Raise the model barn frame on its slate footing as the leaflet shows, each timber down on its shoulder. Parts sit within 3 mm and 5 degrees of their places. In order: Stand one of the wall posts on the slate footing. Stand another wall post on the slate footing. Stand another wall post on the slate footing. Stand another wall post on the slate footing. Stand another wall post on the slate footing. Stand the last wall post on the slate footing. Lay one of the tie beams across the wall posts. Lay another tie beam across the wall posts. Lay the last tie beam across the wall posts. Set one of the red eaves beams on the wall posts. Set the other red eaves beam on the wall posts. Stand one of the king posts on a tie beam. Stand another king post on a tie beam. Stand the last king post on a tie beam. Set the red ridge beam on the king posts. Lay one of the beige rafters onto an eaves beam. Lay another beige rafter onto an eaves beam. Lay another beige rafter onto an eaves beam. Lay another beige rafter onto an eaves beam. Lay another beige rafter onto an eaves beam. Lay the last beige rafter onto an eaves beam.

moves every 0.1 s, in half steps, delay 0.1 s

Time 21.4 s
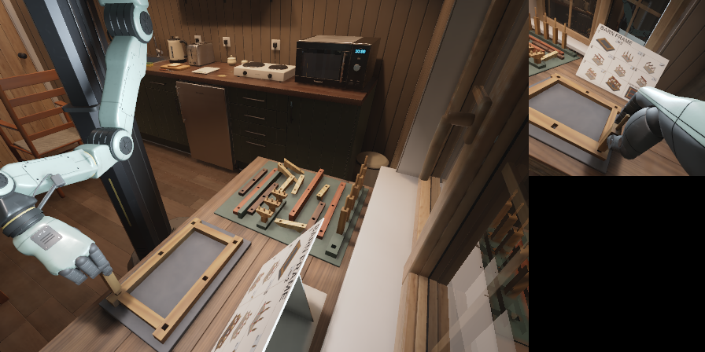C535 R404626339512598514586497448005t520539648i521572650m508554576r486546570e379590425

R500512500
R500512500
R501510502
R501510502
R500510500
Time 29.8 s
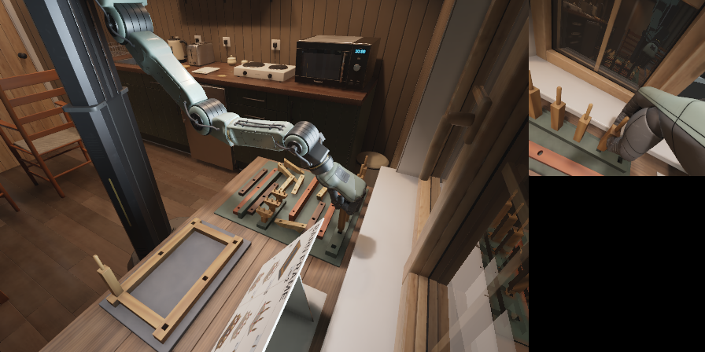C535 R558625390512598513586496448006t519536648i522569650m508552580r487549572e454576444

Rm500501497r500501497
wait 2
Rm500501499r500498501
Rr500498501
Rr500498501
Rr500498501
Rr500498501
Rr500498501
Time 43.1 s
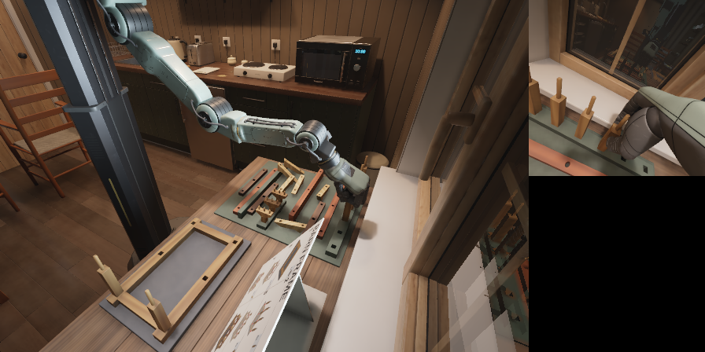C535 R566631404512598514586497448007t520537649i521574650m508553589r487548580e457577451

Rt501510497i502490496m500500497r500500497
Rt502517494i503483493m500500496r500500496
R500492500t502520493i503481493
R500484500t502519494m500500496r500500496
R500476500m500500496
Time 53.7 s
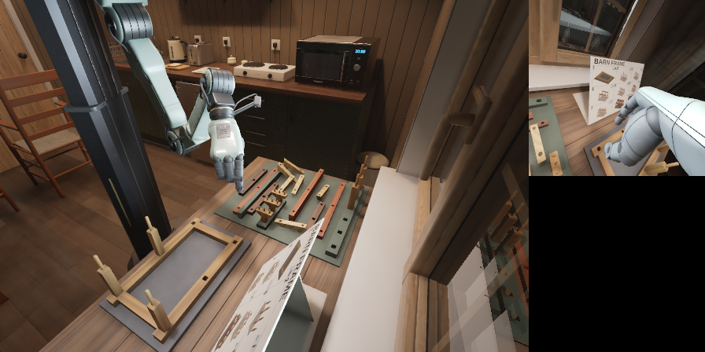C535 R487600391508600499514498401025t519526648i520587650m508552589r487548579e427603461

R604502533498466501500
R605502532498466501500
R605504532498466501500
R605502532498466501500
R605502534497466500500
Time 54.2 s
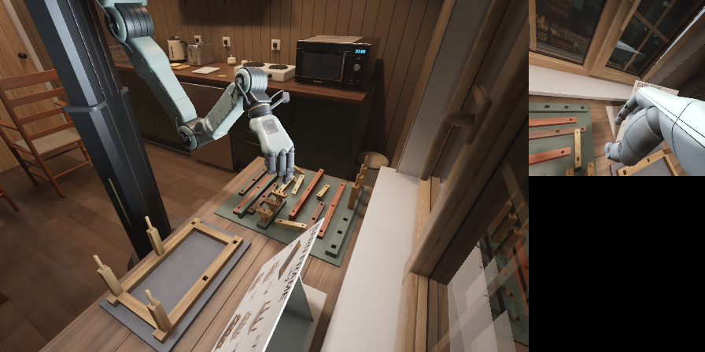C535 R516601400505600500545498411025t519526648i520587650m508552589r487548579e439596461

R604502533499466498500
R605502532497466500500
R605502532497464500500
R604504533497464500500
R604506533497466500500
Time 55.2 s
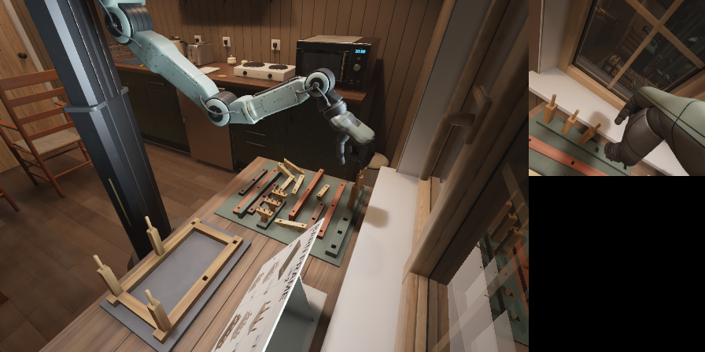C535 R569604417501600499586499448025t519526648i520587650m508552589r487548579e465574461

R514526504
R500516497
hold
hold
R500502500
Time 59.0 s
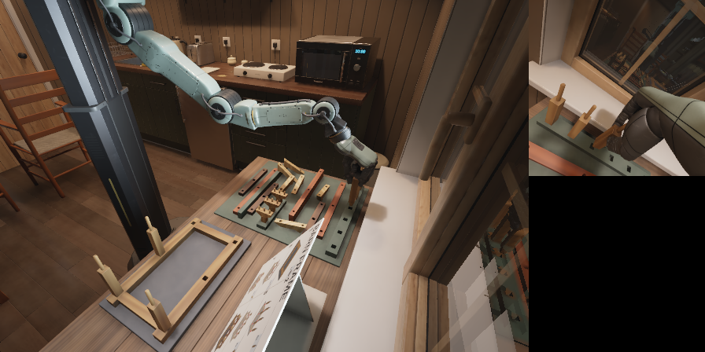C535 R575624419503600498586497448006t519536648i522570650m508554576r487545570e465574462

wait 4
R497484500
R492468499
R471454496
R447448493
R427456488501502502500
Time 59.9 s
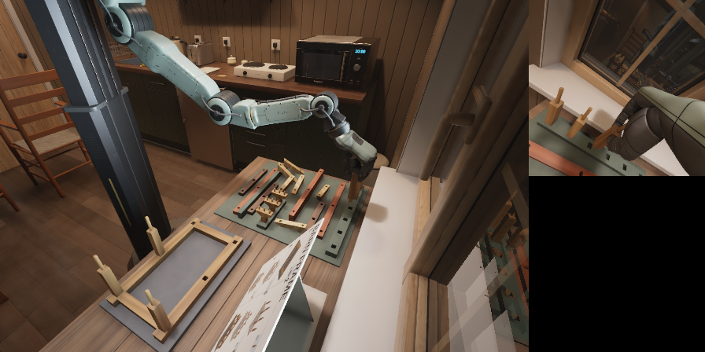C535 R570616418503600498585496448006t519536648i522570650m508554576r487545570e461579462

R414466488
R406476488
R400484487
R396492485
R395494484
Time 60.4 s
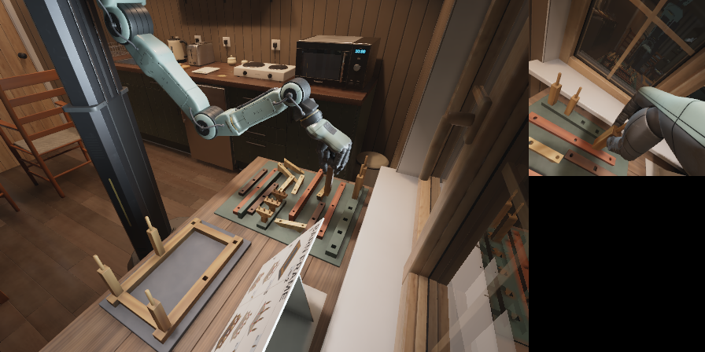C535 R546608415504600498585496447006t519536648i522569650m508554576r487545570e445593462

R395498484503500503500
R395500487
R393500485
R395498484
R396500485503502503500
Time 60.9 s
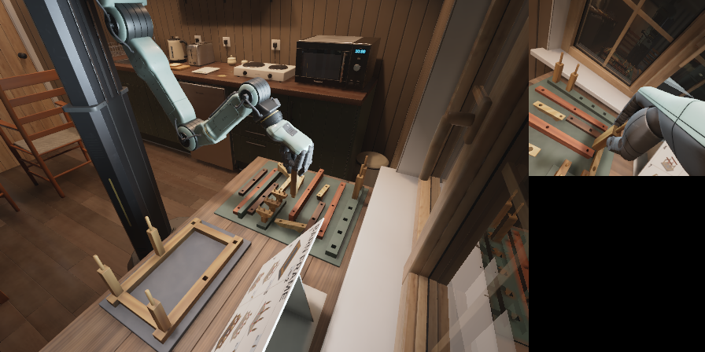C535 R520608411503600499585497447006t519536648i522569650m508554576r487545570e432601463

R396500485
R395500484
R395498484
R393498485
R395500487
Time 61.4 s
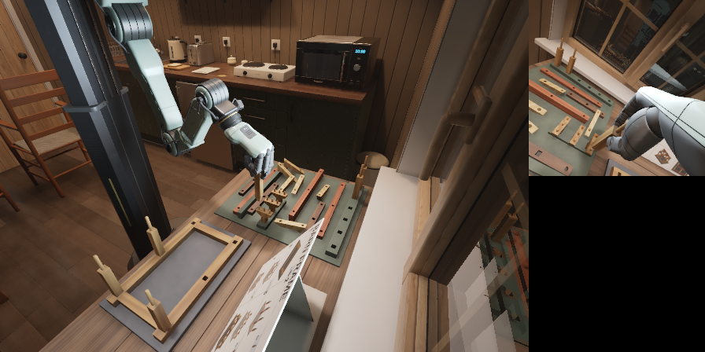C535 R491607407503600499584497447006t519536648i522569650m508554576r487545570e416608465

R396502485
R395502484
R395506484503502503500
R395510484
R396520485
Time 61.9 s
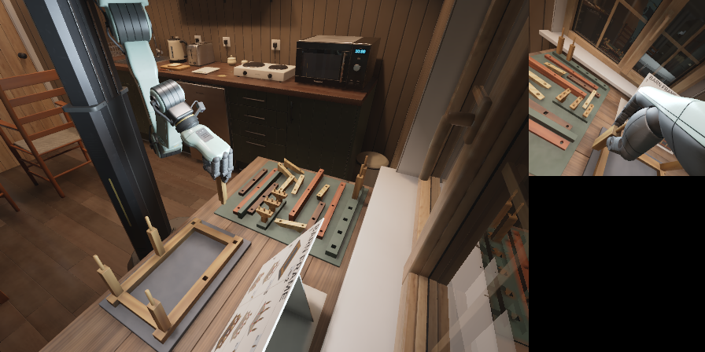C535 R463607403503600500584498446006t519536648i522569650m508554576r487545570e402612468

R400528487
R420542489
R445554491
R472552495
R492538499500500503500
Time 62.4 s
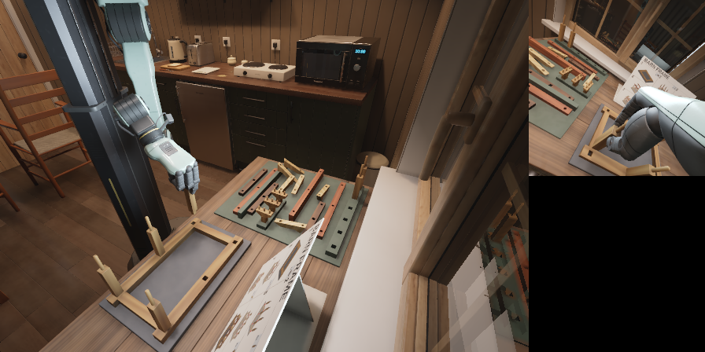C535 R439618400502600501584499446006t519536648i522569650m508554576r487545570e392614478

R498520501
hold
hold
hold
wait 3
R500502500
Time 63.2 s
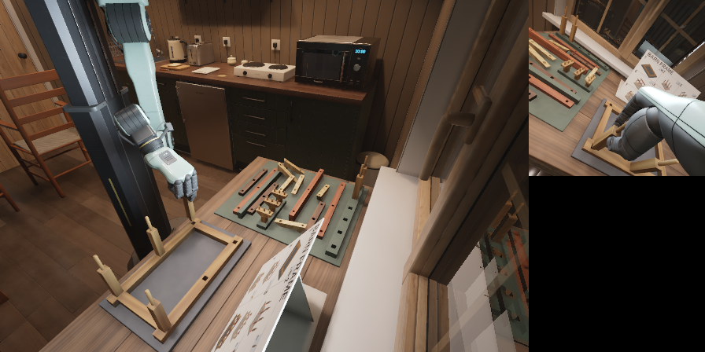C535 R438622400501600501584499446006t519536648i522569650m508554576r487545570e392615480

R500506500499500498500
R500508500
R500510497499500496500
R500510497
R500512500
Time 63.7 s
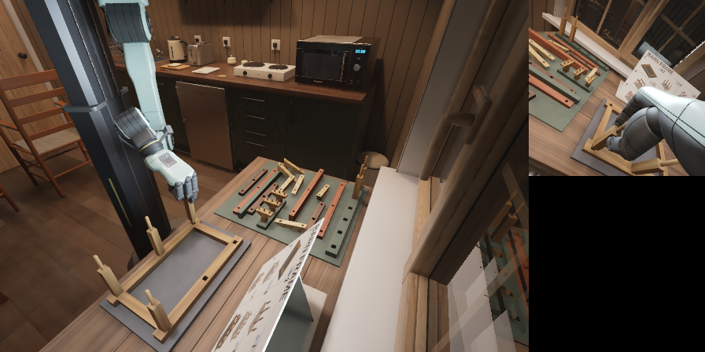C535 R438624400503600500584497446006t519536648i522569650m508554576r487545570e391615482

R500512500
R500510500
R500510500
R500512500
R500512500
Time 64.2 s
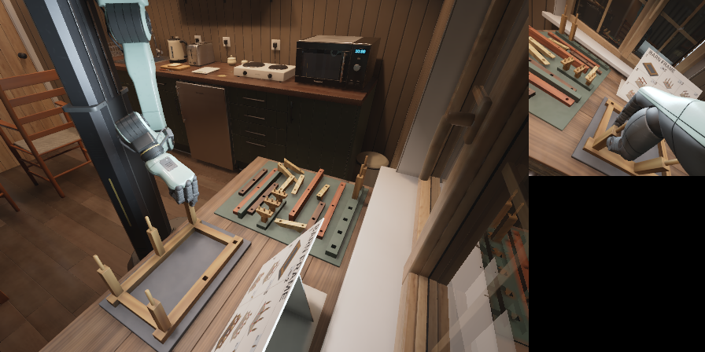C535 R438628400503600500584497446006t519536648i522569650m508554576r487545570e391615483

R500510500
R500510500
R500510500
hold
R500500500
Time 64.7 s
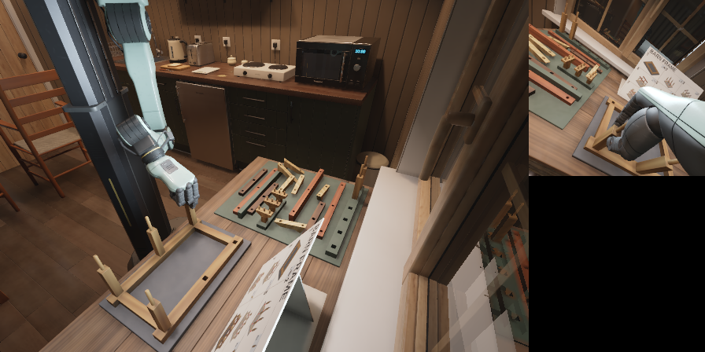C535 R438629400504600500584497446006t519536648i522569650m508554576r487545570e390615484

hold
hold
hold
hold
hold
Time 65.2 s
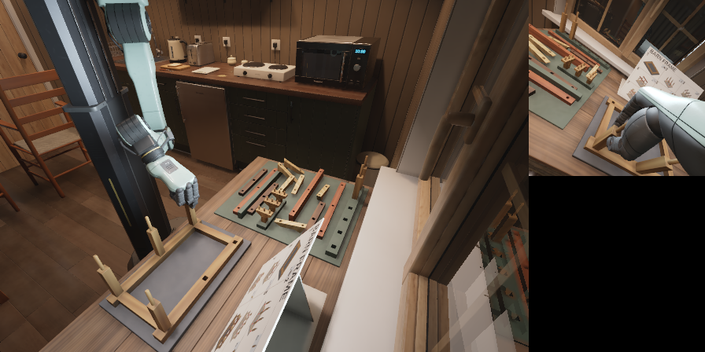C535 R438629400503600500584497446006t519536648i522569650m508554576r487545570e390615484

R500500500t501511497i502490496
R500498500t500501500i500499500
Rt500499500i500501500
hold
Rt500499500i500500499
Ri500501500
Rt500496500i499504500
Rt500491500i498512500m500500502r500501504
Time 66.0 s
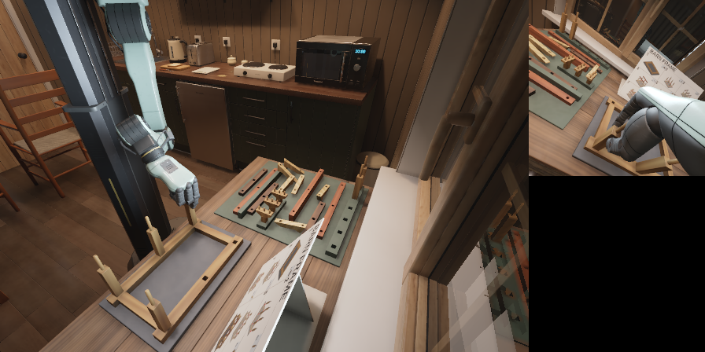C535 R438629400503600500584497446011t519533649i521573650m508554576r487545570e390615484

R500492500t500489500i498514500m500499509r500501505
R500482500t501493500m500499506r500501505
R500468500t501498500r500502505
R500454500t500502500m500499505r500502504
R501432502t500502500m500498505
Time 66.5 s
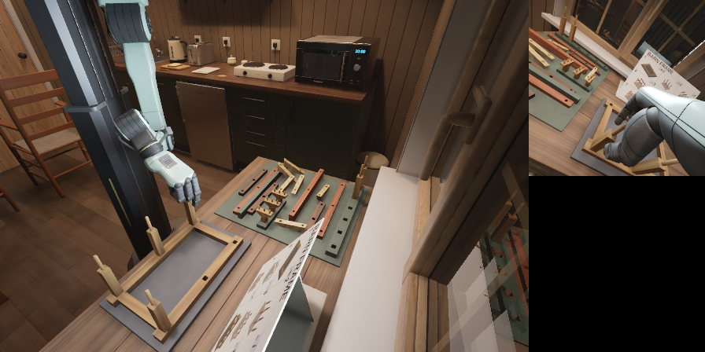C535 R438623400503600500584497446027t519524649i519587650m508552583r487547577e391615482

R510418502m500499504
R543430508m499501502r500500501
R577450516503498500500
R597470523m500501502
R603482523503498497500
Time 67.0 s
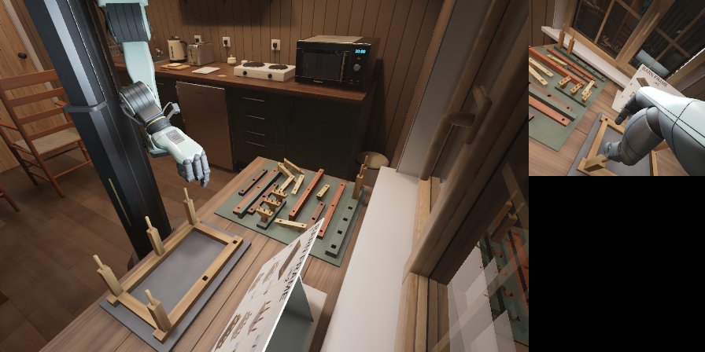C535 R453606403503600500584498446025t519525649i519587650m508552588r487548580e399612468

R602490524m500501501
R602492524502500496500
R603496523505500496500
R603498523505498496500
R603500523
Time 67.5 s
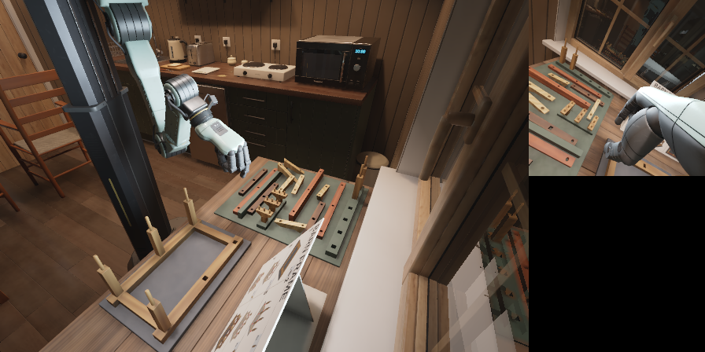C535 R481604409505600504585498447025t519525649i519587650m508552589r487548580e412609465

R603498523502498496500
R603498523
R603498523502500496500
R603500523503500495500
R603500523503500495500
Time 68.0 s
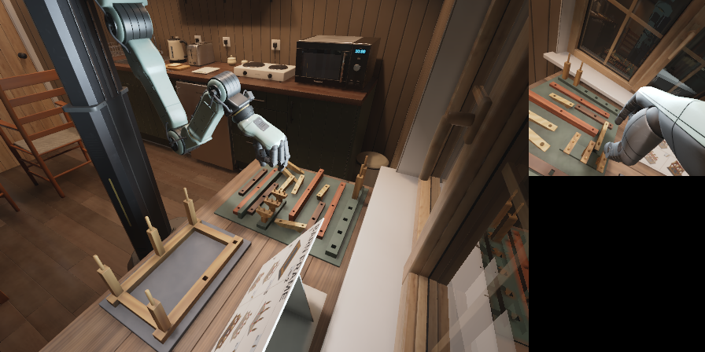C535 R507603415506600506585498448025t519526649i519587650m508552589r487548580e423605463

R602500521502500496500
R602498521502498496500
R602498521502498496500
R603500520503500495500
R603500520503500495500
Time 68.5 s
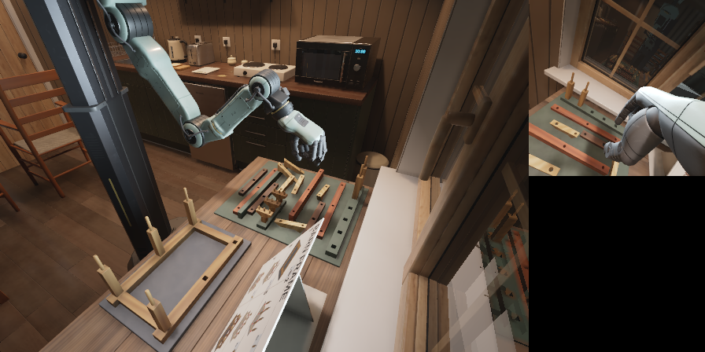C535 R538603423509599510586498449025t519526649i519587650m508552589r487548580e442595463

R602500521
R602500521502500496500
R605502522503500495500
R603506520502498496500
R600510520502498496500
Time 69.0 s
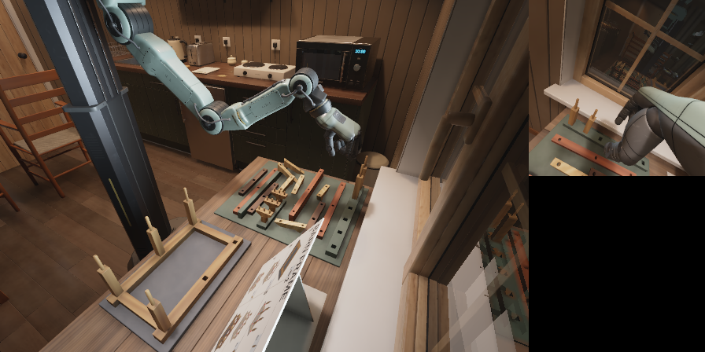C535 R567603429510599513587498450025t519526649i519587650m508552589r487548580e459581463

R589516519
R573522515500502497500
R543526508
R516526500
R500518494
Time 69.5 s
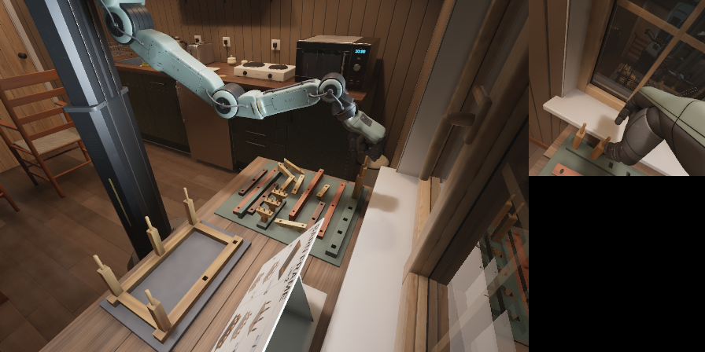C535 R583609433510598514587498450025t519526649i519587650m508552589r487548580e469570464

hold
hold
hold
R500502500
hold
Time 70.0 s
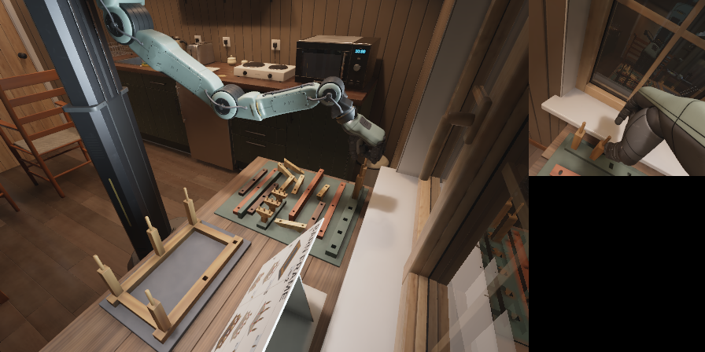C535 R583609433511598514586497450025t519526649i519587650m508552589r487548580e468571464

hold
hold
R500520500500502500500t500503500i500497500
R498540501t500505500i500495500
R498556501500502500500
R500564500t500504500i501495500
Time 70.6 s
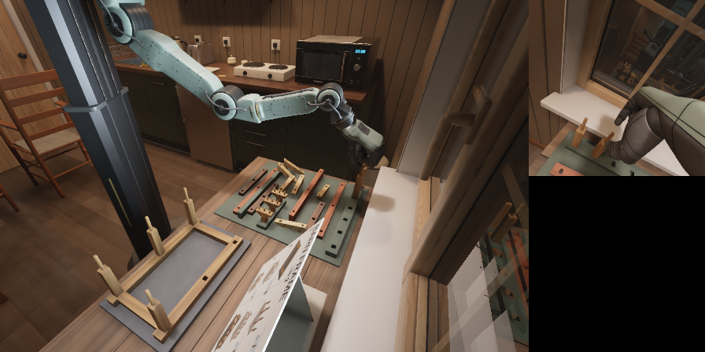C535 R583617433511598514586497449019t520530649i520584650m508552589r487548580e467572465

R500564500t500503500i501495500
R500556500t500503500i501495500
R500542500t500504500i500495500
R500528500t500504500i500495500
R500514500t500504500i500495500
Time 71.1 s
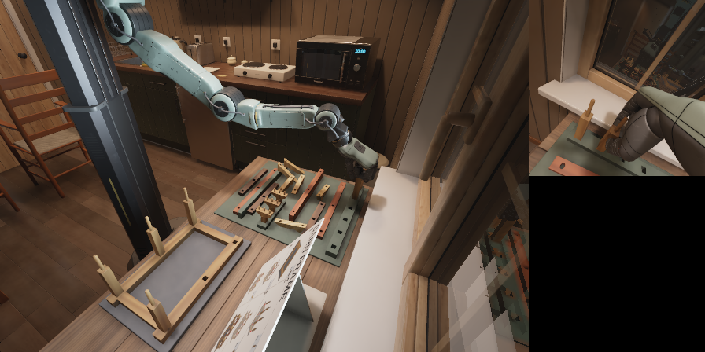C535 R583630433511598514586497448012t520534649i521577650m508553589r487548580e467573465

Rt500504500i501495500
Rt500504500i501495500
Rt500502499
Rt500510497i501490496m500500498r500501498
Rt501517494i502483493m500500496r500500496
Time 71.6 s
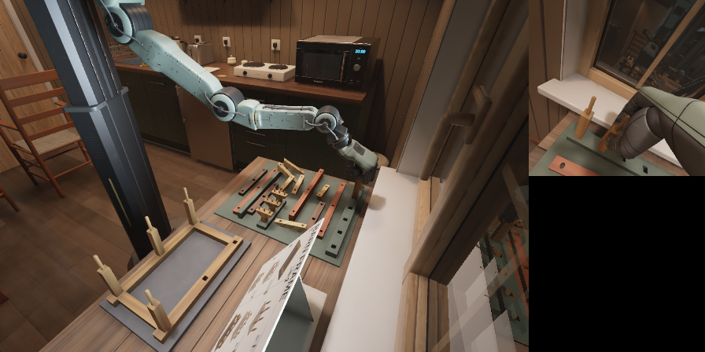C535 R583631433512598514586497448006t520537648i521572650m508553589r487548579e467573465

R500492500t502520494i503482493
R500484500i503482494m500500496r500500496
R500476500m500500496r500500497
R498472501m500500496r500500497
R500472500m500500496r500501497
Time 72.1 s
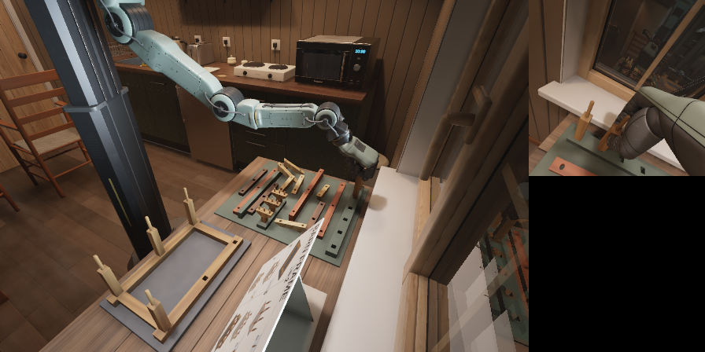C535 R583627433512598513586497448005t519538648i521571650m508553582r487548573e467573465

R500480500
R500488500t503519494i503482493m500500496r500501497
hold
Rm500500497r500501497
hold
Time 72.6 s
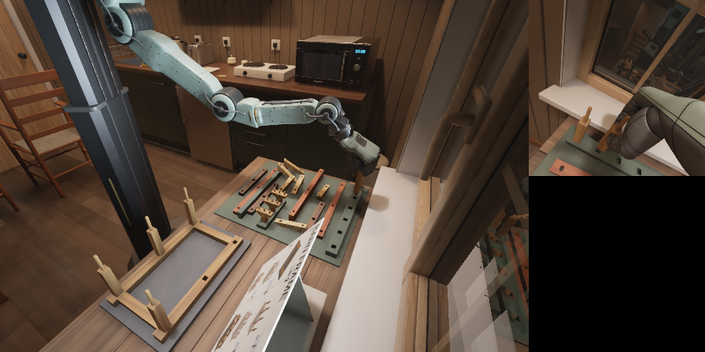C535 R583624433512598514586497448005t519538648i521571650m508553577r487550569e467573465

Rm500501498r500497500
Rr500498501
Rr500498501
Rr500498501
hold
Rr500498501
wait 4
R492486494
R481474487500502500500
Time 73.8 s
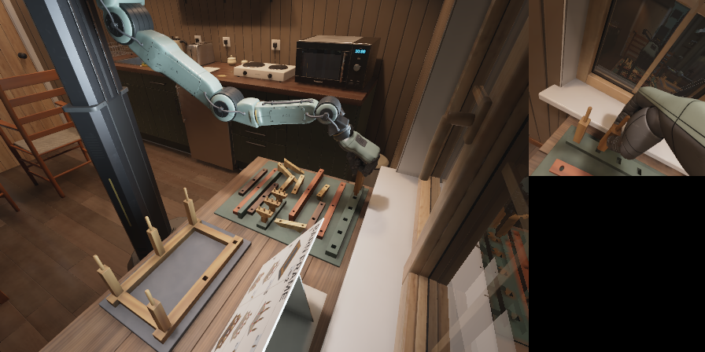C535 R582623432512598513586497448006t520538648i521571650m508554576r487545571e466574465

R458472472500508500500
R437474459500514500500
R421480449500522500500
R413486443501530502500
R409492441501536502500
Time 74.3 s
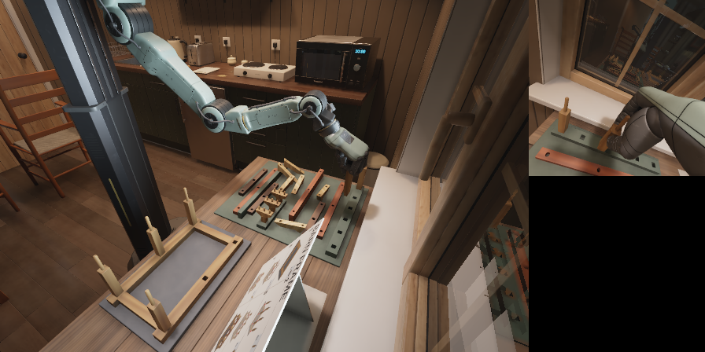C535 R567617422514598511578496437006t520538648i521571650m508554576r487545571e458583464

R410494440501538502500
R410496440500536503500
R410498440500536503500
R409500441500536503500
R409500441500538503500
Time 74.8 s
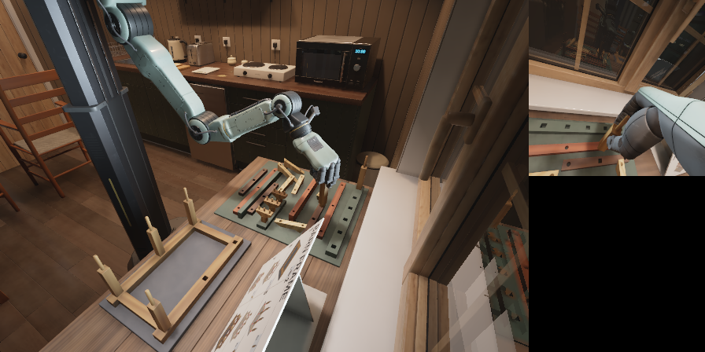C535 R540615404517598506549497413006t520538648i521571650m508554576r487545571e442595463

R410498440501538502500
R410498440501536502500
R409498438500536503500
R410500440500538503500
R410498440500538503500
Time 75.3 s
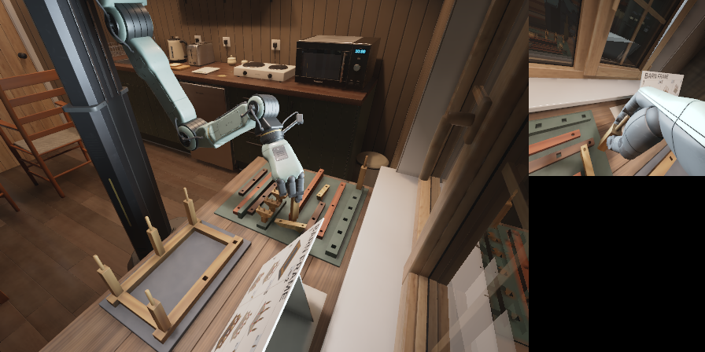C535 R518615390518598501520498402006t520538648i521571650m508554576r487545571e435599461

R409500441500536503500
R410498440501536502500
R410498440501538502500
R410498440500538503500
R410500440500536503500
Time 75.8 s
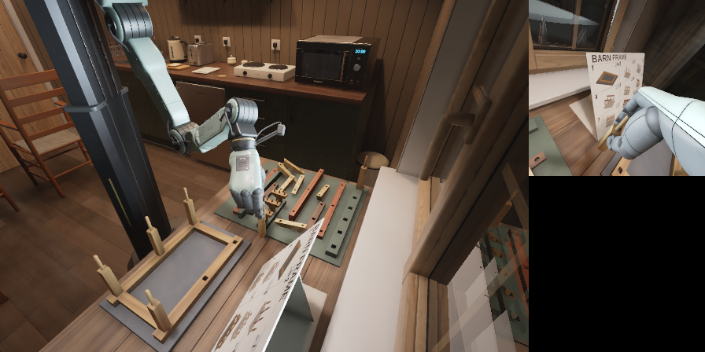C535 R493614373517598496485499401005t520538648i521571650m508554576r487545571e428601457

R411500441500536500500
R411502441500536500500
R410504440500534503500
R414508442500530503500
R423516449498520501500
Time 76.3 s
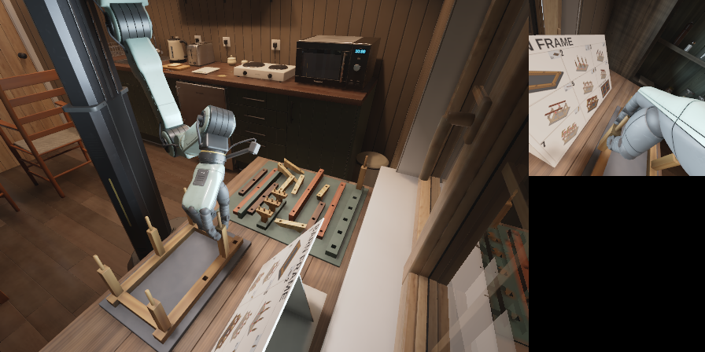C535 R468615357515598491454499411005t520538648i521571650m508554576r487545571e423600451

R438526461500512500500
R464530476
R488526492
R500516500
hold
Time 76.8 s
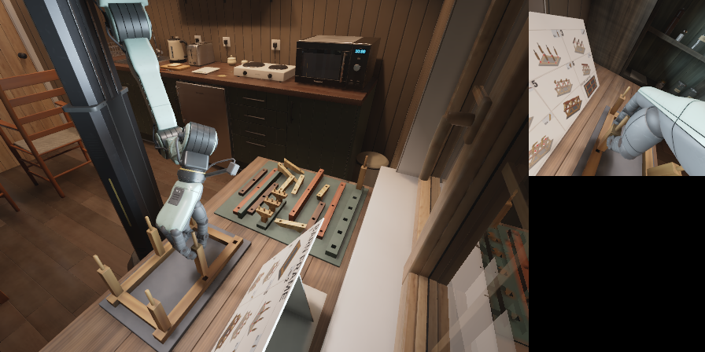C535 R457622349514598490447500415006t520538648i521571650m508554576r487545571e417601448

R501500502498500501500
hold
hold
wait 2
R500502500
R500506500
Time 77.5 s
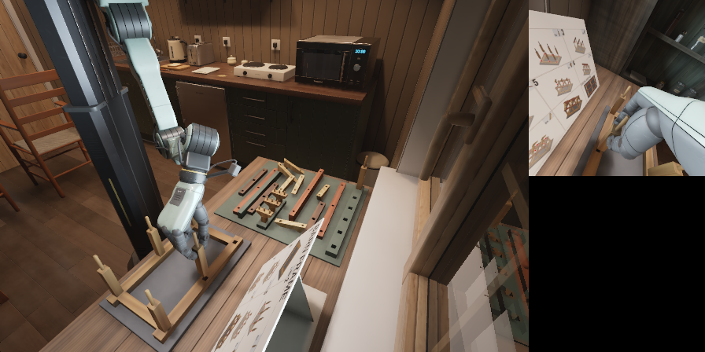C535 R457622349514598490447499415006t520538648i521571650m508554576r487545571e418601449

R500510500
R500512500
R500512500
R500510500
R500510500
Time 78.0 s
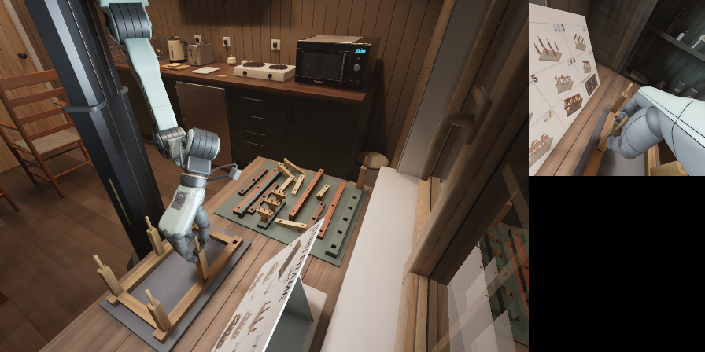C535 R457625349514599490447499415006t520538648i521571650m508554576r487545571e417602450

R500510500
R498510501
R498510501
R500510500
R500512500
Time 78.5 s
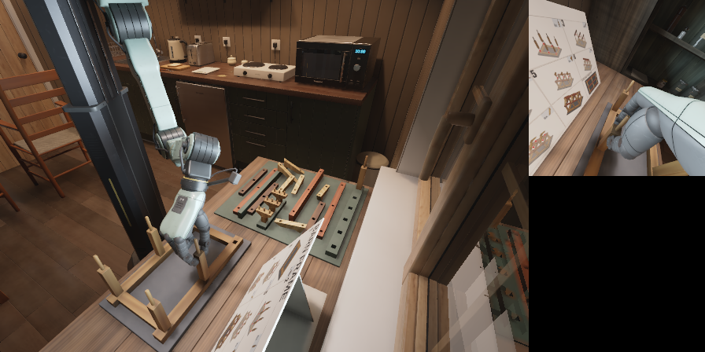C535 R457628349514598490447499415005t520538648i521571650m508554576r487545571e416602450

R500512500
R500510500
hold
R500500500
hold
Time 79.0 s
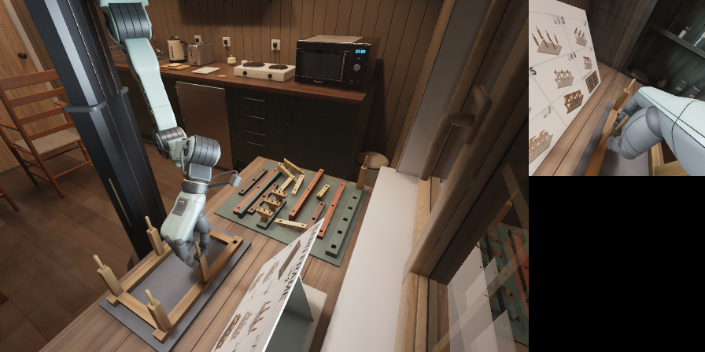C535 R457630349514598490447499415005t520538648i521571650m508554576r487545571e416603451

hold
hold
hold
R500500500
Rt501510497i501491497
R500498500t500501500i500499500
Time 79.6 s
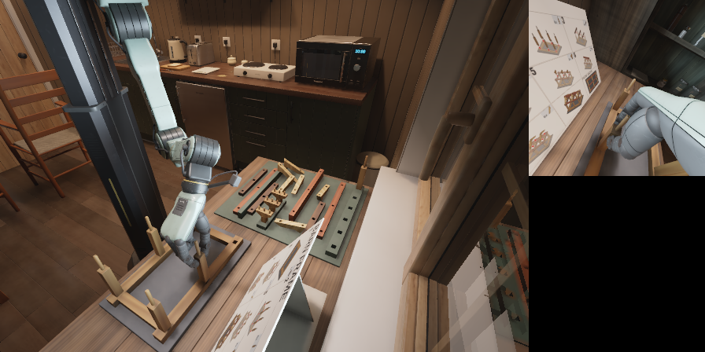C535 R457630349514598490447499415006t519538648i521572650m508554576r487545571e416603451

Rt500499500i500501500
hold
Rt500499500
Ri500501500
Rt500495500i499505500m500500501
Rt500491500i498511500m500500502r500501505
R500496500t500489500i498512500m500498508
R500488500t500494500i499508500m500499505r500501505
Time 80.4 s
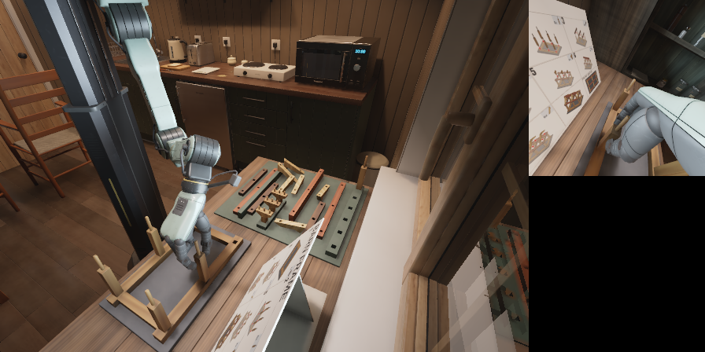C535 R457629349514598490447499415021t519528649i520583650m508553579r487546574e416602450

R500476500m500499508r500502505
R501462502m500500506
R501442502m500500506
R500422500r500501501
R512414508501498502500m500500502
